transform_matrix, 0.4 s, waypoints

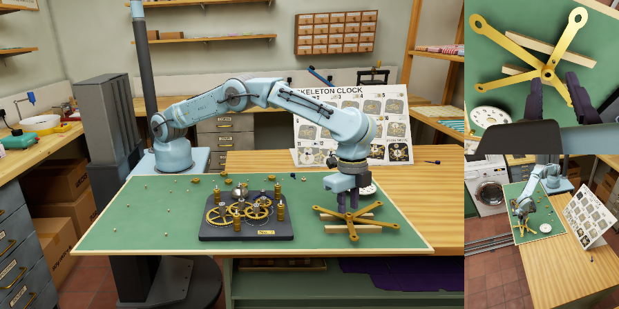R 618 -456 67, 6 -11 -99, -87 -49 0, 30. Base. Camera 364 -1122 482, -6 92 -38, 100 4 -5
matrix: 0.491 -0.869 0.062 0.618 -0.861 -0.495 -0.114 -0.456 0.130 0.002 -0.992 0.067; gripper: 0.030
base: 0.000 0.000 0.000

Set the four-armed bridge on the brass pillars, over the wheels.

matrix: 0.497 -0.865 0.071 0.620 -0.857 -0.502 -0.116 -0.451 0.136 -0.004 -0.991 0.057
